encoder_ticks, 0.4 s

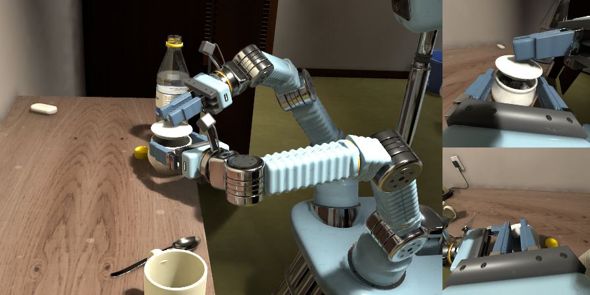R joints -38 46 27 44 -66 47 -145, 635 215 995, 83 44 -34, 47 -88 0, 20. L joints 16 21 4 70 64 73 87, 626 226 934, 46 -88 -10, -88 -47 0, 88. Torso joints 235. Camera 731 1200 1398, -18 -88 -43, -98 17 7
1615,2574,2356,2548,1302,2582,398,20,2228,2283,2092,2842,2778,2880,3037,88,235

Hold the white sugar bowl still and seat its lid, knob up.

1617,2572,2356,2554,1302,2580,401,0,2228,2283,2093,2843,2779,2879,3036,84,235
